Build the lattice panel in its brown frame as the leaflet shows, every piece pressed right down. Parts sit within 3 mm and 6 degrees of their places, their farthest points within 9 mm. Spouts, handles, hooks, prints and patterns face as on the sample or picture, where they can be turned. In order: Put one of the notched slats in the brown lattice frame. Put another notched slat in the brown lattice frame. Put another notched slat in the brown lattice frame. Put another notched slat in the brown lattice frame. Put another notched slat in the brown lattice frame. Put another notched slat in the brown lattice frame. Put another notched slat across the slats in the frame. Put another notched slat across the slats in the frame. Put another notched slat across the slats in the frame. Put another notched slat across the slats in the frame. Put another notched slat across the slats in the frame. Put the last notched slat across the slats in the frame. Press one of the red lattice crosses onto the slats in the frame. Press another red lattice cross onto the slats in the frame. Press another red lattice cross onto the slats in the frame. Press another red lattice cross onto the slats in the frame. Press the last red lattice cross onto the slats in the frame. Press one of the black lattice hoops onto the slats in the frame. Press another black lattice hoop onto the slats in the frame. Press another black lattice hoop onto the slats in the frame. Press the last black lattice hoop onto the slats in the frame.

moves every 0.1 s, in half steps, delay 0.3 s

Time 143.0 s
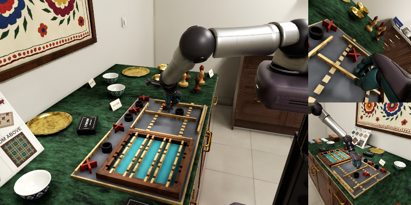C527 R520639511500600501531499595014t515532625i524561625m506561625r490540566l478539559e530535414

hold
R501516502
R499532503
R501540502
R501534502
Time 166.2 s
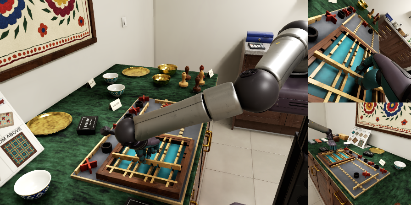C527 R491641417505600504538495592003t514537624i524554626m506556625r489544556l479539555e558552372

hold
hold
hold
R503500501t501509497i499495498m500496498l500499501
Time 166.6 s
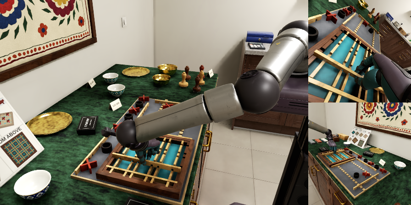C527 R491642417503600504538495592003t514537624i524554626m506555625r489544556l479539555e559552372

R503498501t500501500i500500501m500499500l500500501
R503496501t500498500i500502500m500502500l500501500
R503490501t500496500i500504500m500504500l500501499
R501476497t500496500i500505500m500505500
R500464494500498500500i500504500
R500472487497492503500t501499500i500503500m500502500r500500503l501500502
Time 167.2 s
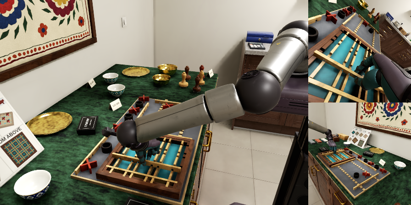C527 R491642417503600504538495592006t514535625i524556626m507557626r489544556l478540555e559552372

R498492484493486505500r500498506
R499514485493488505500r501496506
R501526491r500498504l500500502e506516500
R501532497r500500502e502524506
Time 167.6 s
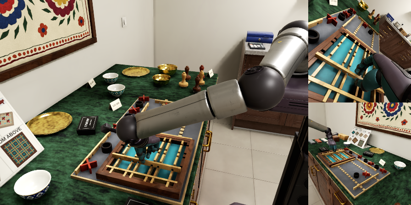C527 R490638416502600503536496593014t514532624i524560626m507561626r489543557l478540556e560549370

R503540497r500500502e498528507
R503546497i500501500r500500502l501500501e495530508
R502548495496500501500m500502503r500500502e496528508
R502548493m500503505r500500502
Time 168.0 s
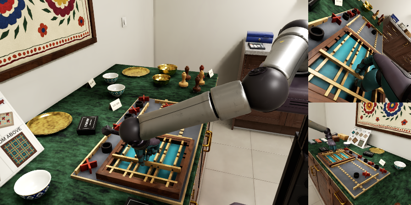C527 R490640415500600501532498595012t514532624i524560626m506560623r490541562l478540558e561550370

Ri501504501m500505506
Rm500506507
Ri501506502m501508508
Ri501507502m501509509
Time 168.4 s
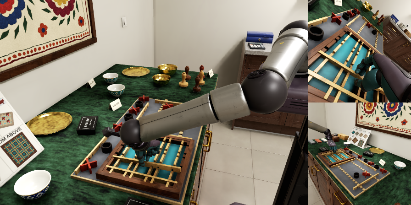C527 R490641416500600502532498595010t514532624i523558624m506558621r490541564l479540559e561552370

R496502501500500500500t501499500i501509503m501511510l500500501
Ri501509503m501513511r500500501
Ri500501500
Ri500497499m501513507
Rm501513506
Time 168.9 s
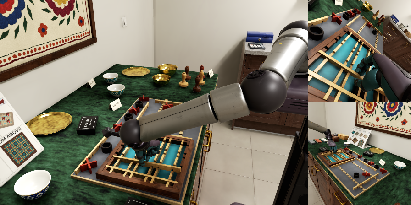C527 R490641416501600502531498595013t515532624i524563626m506557621r490541565l479540559e561552370

Rm501513505
R504510500
Rm501514504
R504506500m501515504
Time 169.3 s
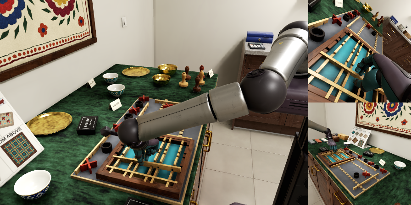C527 R489640416501600503531497595015t515532624i524564626m506560626r490541566l478539560e561551370

hold
R503502503t500501500i500498500m501506501
R503492501m500491497
R503484501498500501500m499488496
R505480502496500501500
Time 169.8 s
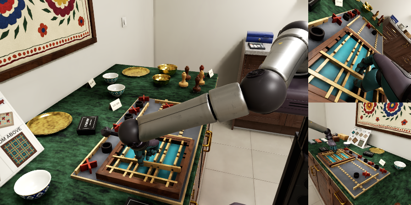C527 R489641416501600503531497595021t515532624i524563625m507573630r490541566l478539560e561551370

R508478505
R509484507496502501500m500498499
R510490509m500499499
R509494507
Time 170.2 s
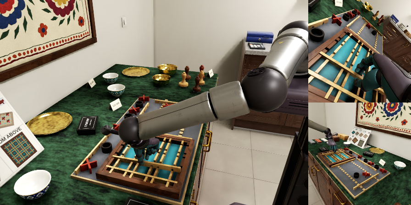C527 R489639416500600502531498595014t515532624i524561625m506563626r490541566l478540560e561550369

R506496504498500501500
R505498502
hold
hold
